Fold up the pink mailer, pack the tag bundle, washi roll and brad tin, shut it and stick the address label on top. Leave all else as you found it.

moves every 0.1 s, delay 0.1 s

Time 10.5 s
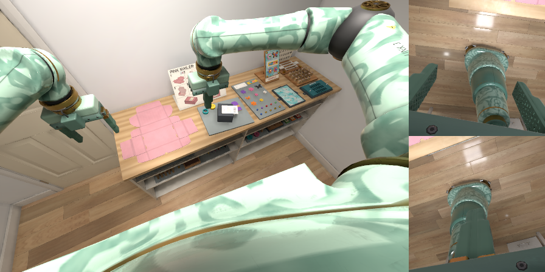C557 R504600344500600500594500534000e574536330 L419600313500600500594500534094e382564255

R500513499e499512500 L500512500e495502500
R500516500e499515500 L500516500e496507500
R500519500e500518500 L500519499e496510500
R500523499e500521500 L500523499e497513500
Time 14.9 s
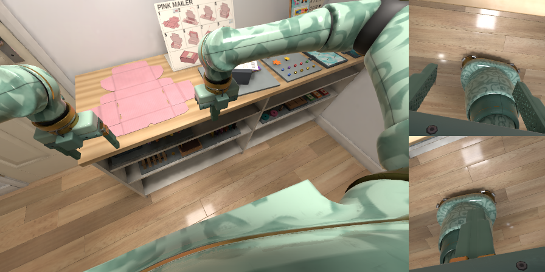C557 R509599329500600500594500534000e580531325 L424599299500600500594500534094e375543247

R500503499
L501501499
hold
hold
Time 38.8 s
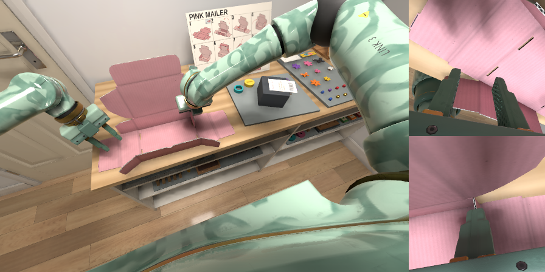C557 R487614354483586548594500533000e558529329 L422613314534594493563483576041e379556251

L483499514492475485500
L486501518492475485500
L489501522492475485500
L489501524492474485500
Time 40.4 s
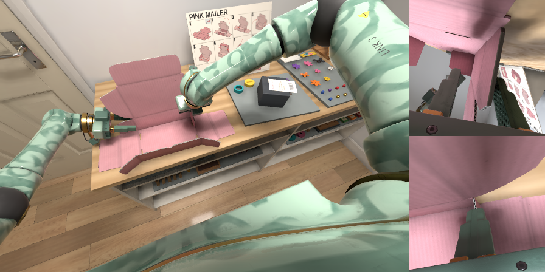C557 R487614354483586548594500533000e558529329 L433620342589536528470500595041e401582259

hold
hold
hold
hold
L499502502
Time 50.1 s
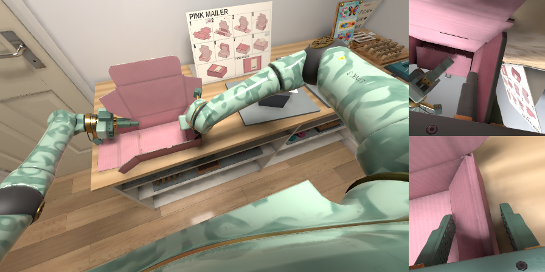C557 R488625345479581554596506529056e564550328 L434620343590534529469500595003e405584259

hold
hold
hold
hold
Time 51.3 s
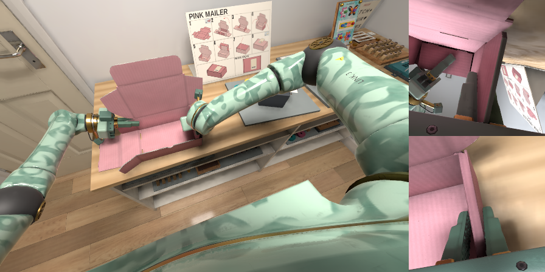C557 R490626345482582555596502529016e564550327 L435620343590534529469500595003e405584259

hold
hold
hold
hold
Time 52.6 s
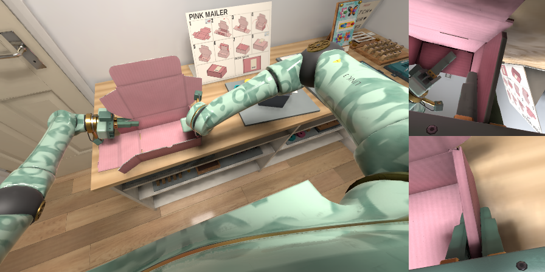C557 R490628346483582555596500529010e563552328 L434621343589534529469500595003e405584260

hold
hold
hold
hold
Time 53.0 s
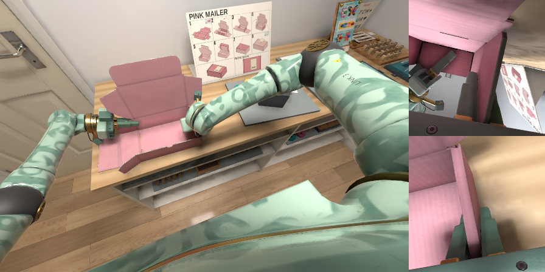C557 R490628346484583553596500529010e563551328 L434620343589534529469500595003e405584260

hold
R500512502
hold
R500513502
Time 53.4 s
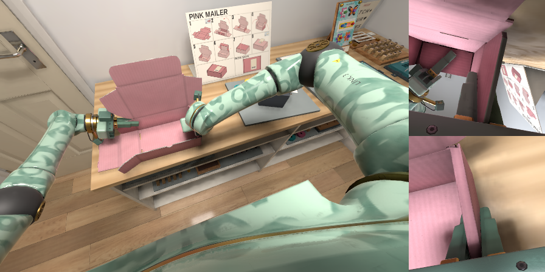C557 R490628346484583553596500529010e563551328 L434620343589534529469500595003e405584260

hold
hold
R500514502
hold
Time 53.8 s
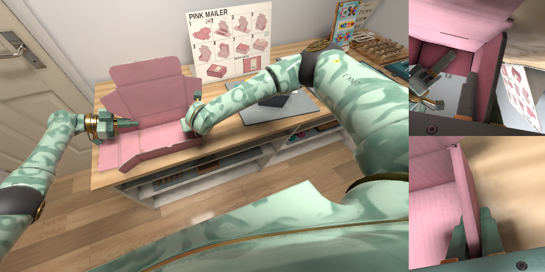C557 R490629346484583553596500529010e563552328 L434620343589534529469500595003e405584260

hold
hold
hold
hold
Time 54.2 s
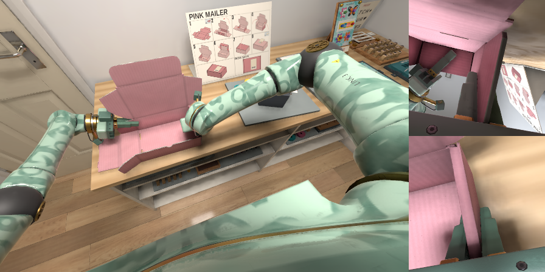C557 R490629346484583553596500529011e563552328 L434621343589534529469500595003e405584260

hold
R500501501500500500500
hold
hold
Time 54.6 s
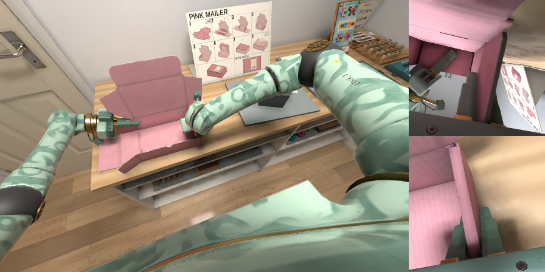C557 R490629345485584552596500528010e563551328 L434620342590534529469500595003e405584259

hold
R500500500500500500500
hold
hold
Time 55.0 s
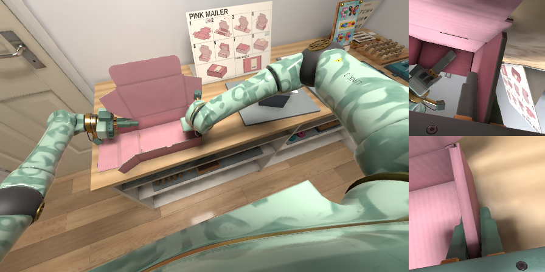C557 R490628345484584551596500529010e563551327 L434620342590534529469500595003e405584259

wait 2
R500503501502501500510
R500510501503501501503
R501514501504501501500
R501514501
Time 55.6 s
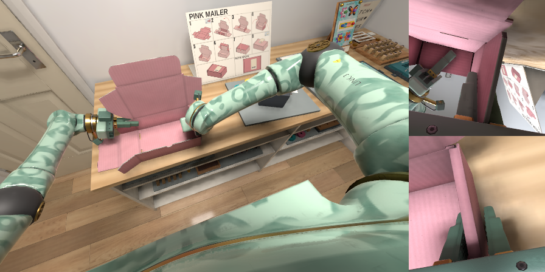C557 R490629346483583553596501529015e563552327 L434621342589534529469500595003e405584259

hold
R501514501
R501514501
hold
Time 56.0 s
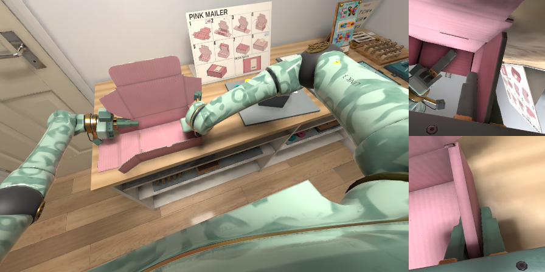C557 R490629346483584552596501529013e563552328 L434621343589534529469500595003e405584260

hold
hold
hold
hold
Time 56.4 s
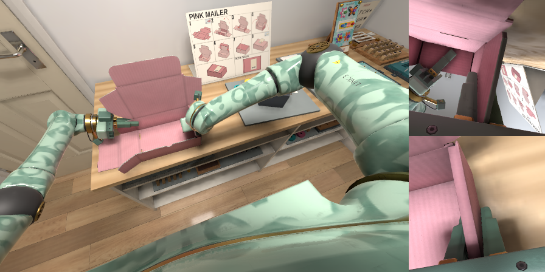C557 R490629346483584552596501529013e563552328 L434620343589534529469500595003e405584260

hold
hold
R501508502504501500487 L500501501500501500538
R501504502 L498501500500501501500
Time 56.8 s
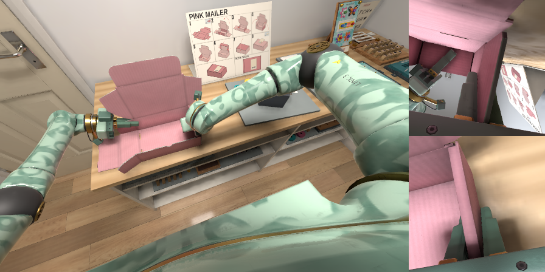C557 R490629346483584552596501529013e563552328 L434620343589534529469500595003e405584260

R501503502 L488500497498500508500
L476501492495500515500
L469501490494500518500
L469502488495501518500
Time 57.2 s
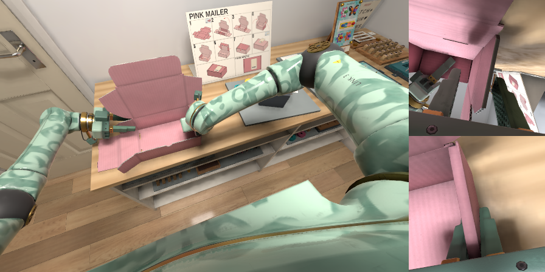C557 R490629345484584552596500529009e564552327 L429621341585545527469500595041e401583257

L478504480500504516500
L489507471505508515500
L499507471509512514500
L505505478511514514500
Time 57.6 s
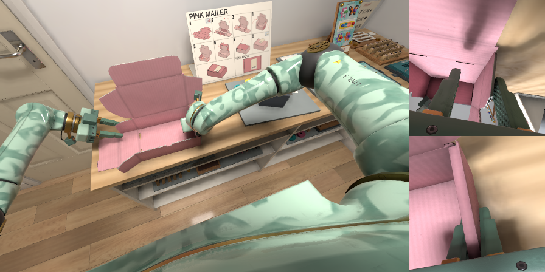C557 R490629345484584552596500529009e564552327 L420623332573564523475493597041e392582249

L508504484512516514500
L509504488512516514500
L510503493512516514500
L511502496512516515500
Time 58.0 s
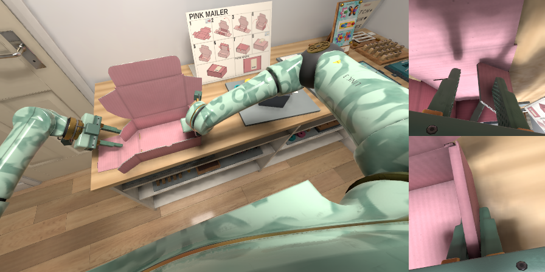C557 R490629345484583553596500529009e564552327 L423624325563575521500474596041e389584241

L511501499513516515500
L510501500513516514500
L510501501512516514500
L510501503512516515500
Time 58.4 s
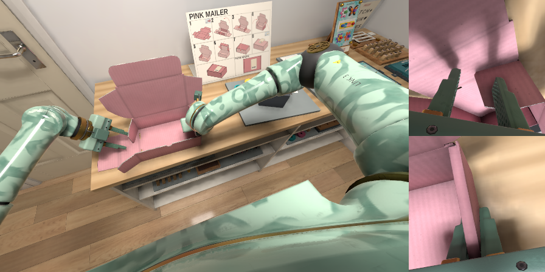C557 R490629345484583553596500529009e564552327 L427625324550584522529460587041e389585240

L510501506513516515500
L510500508513516514500
L510500509513516514500
L509499511513516515500
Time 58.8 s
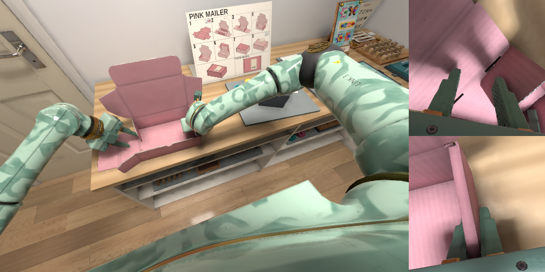C557 R490629345484583553596500529009e564552327 L431626326537589528557455568041e391586242

L509500512513515515500
L508499514513515514500
L507498516513516514500
L506497518513516515500
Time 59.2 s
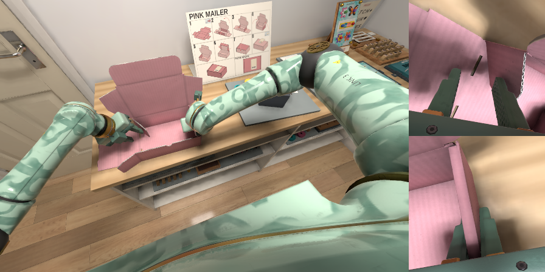C557 R490629345484584553596500528009e564552327 L434626331525589538580459544040e394587244

L505498522512514514500
L504498523510512512500
L502499515506508507500
hold
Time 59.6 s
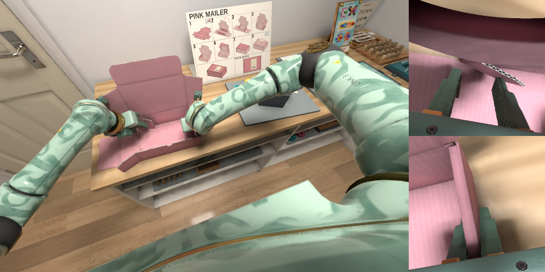C557 R490629345485584553596500528009e563552327 L437625339516586548594471519041e398588248

R499504501504499501500 L499500501
hold
hold
hold
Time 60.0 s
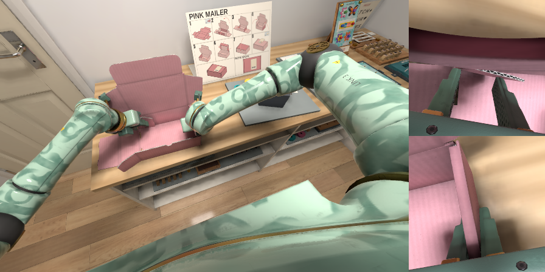C557 R490629345485583553596500528009e563552327 L437625341516586549595473516041e398588249

L503480493499500500460
L506462484498500501500
L507460476495500502500
L505470470491500503500
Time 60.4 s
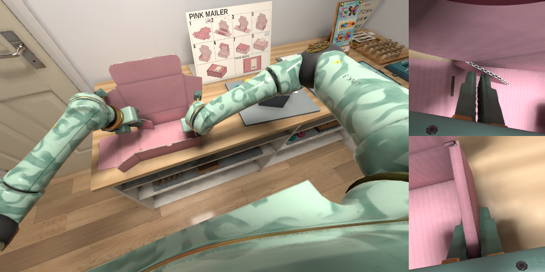C557 R490629345484583553596500529009e563552327 L438617337516586548595474516000e396585249

L502483462487500504500
L499493454484499504500
L498499449482498505500
L498500449481498506500
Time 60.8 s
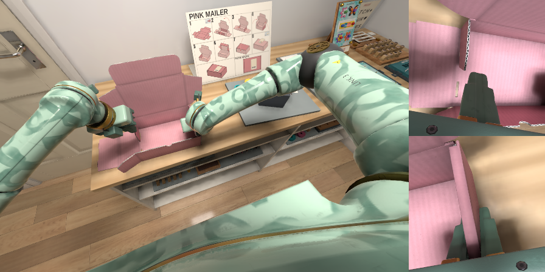C557 R490629345484583553596500529009e563552327 L439608322511593534596481521000e390578250

L498499449481498506500
L497500451482498505500e488480500
L498509460485498504500e493491498
L499520472489499503500e498503495
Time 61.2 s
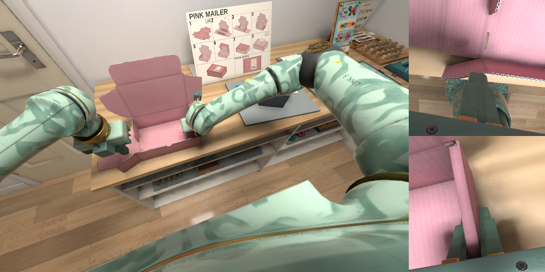C557 R490629345484583553596500529009e563552327 L438608301502599510596495527000e384569250

L500531484e503516491
L500539493497500500500e507525487
L498540499e509526486
L494535504e508521487
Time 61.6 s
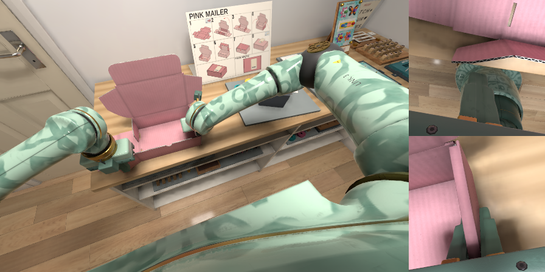C557 R490628345484583553596500529009e564552327 L438620293500600500596500528000e385575246

L484522513e503512492
L476509523e500502499
L477501531e504498508
L486499536
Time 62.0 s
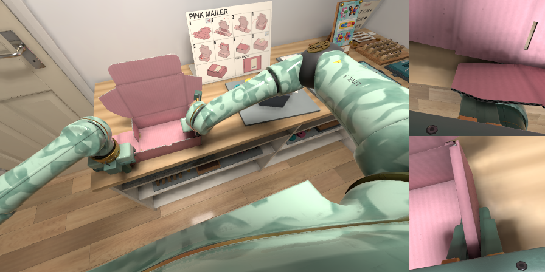C557 R490628345484583553596500529009e564552327 L432630298500600500596500528000e387580243

L499500538
L510500538
L522499531
R500504501 L531499522
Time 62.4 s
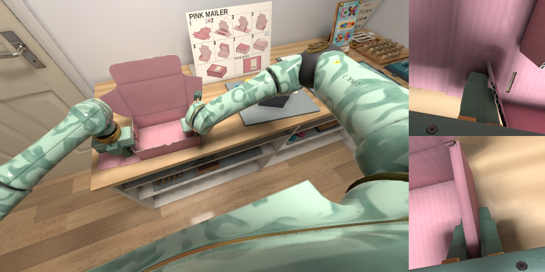C557 R490629345485584553596500528009e563552327 L430630313500600499596500528000e393580252

L536499510
L538500499
L532499491
L525499487
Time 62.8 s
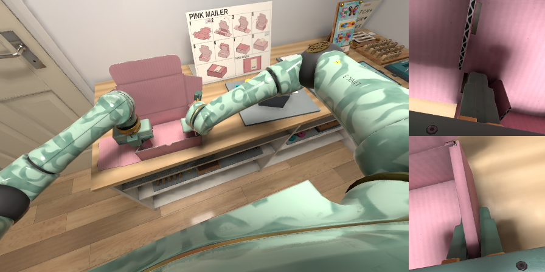C557 R490629345484583553596500529009e564552327 L445630318500600500596500528000e402580261

L513500490
L505500496
Le502503499
hold
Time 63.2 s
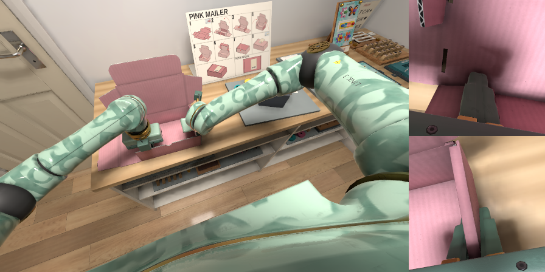C557 R490629345484583553596500529009e564552327 L451630315500600500596500528000e403581261

hold
hold
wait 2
L501499499
hold
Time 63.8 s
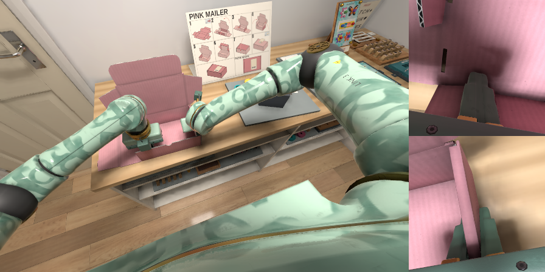C557 R490629345484583553596500529009e564552327 L451630315500600500596500528000e404581261

hold
hold
L498478502
L494457505
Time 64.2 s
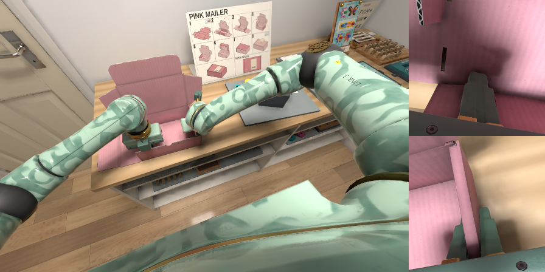C557 R490629345484583553596500529009e564552327 L451629314500600500596500528000e404581261

L485451507
L475459508
L464473507e480483494
L455487504500500498500e478495483
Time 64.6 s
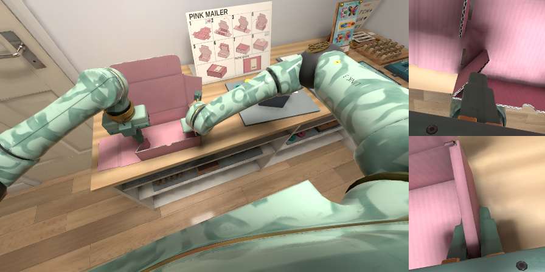C557 R490629345484583553596500529009e564552327 L444610318500600501596499528000e398569265

L450499499500500496500e476504474
L448505496501500495500e477507470
R500504501503501502500 L447509495501499496500e480508469
R500504502502501503500 L447509495501499496500
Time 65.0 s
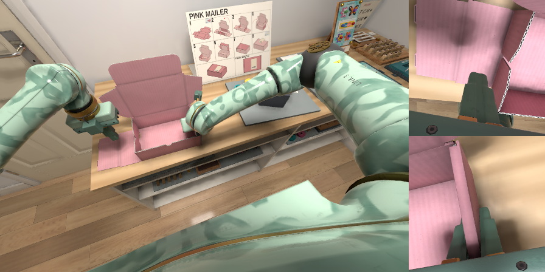C557 R490628345484583553596500529009e564552327 L423610317506600502596493528000e388569255

R500504502501500505500 L449511495502500495500
R500504501501500506500 L451514495502500495500
R501504501502501505500 L457523494502500494500
R500504501502501504500 L466531494502500491500
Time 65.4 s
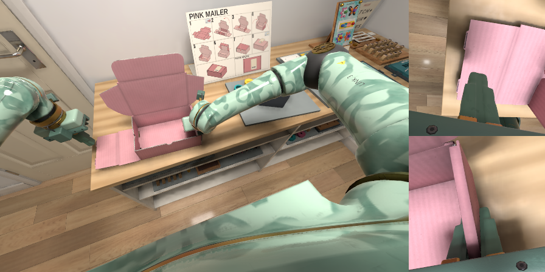C557 R490629345479583551596506529009e566552327 L402615315514599504595485528000e382572244

R500504501 L481537495503500490500
L494535498504500490500
L507522502503500492500e509517495
L516505505503500493500
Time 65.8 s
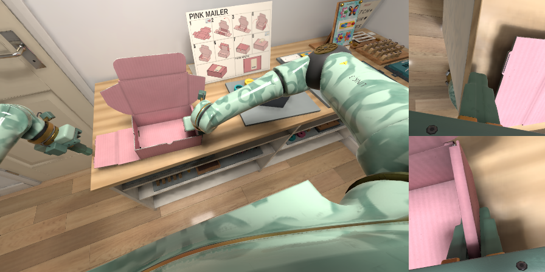C557 R491629345478583551596507529009e568553327 L395629313528596508592470527000e382578237

L518488505503499491500
L515475504504499489500
R500504501503500500500 L516468505506499490500
R499504501504500499500 L522466506507498491500
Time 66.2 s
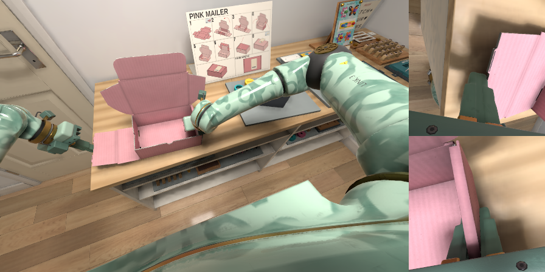C557 R491628345479583551596507528009e568553327 L401623315540590514587457526000e383580236

R499504501504500499500 L527469508507497494500
R499504501504500499500 L530473510507497498500
R499504501504500498500 L535482512507496502500
R499504501504500498500 L537492513507495505500
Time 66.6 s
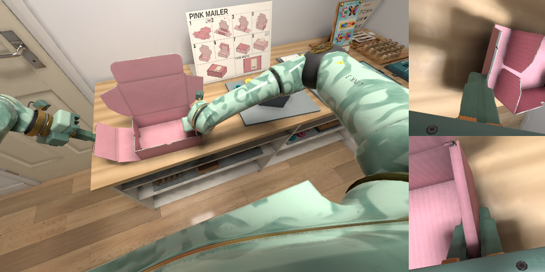C557 R490628345483584552596502528009e565552327 L412610318544586525583450525000e382578234

Re495502500 L536501514507496506500e514514508
L532506513506497506500e516515510
L520505508504498504500
L508503503
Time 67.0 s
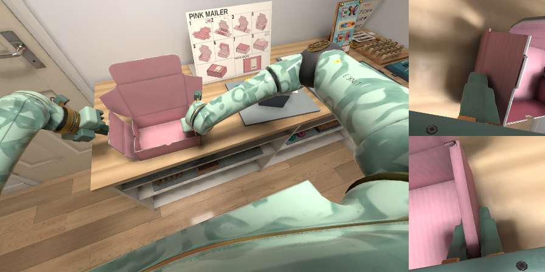C557 R490629345484584553596500528009e563552327 L425611323535587535586456525000e386583238

hold
hold
L499504501504497501540
L501506503509495501540
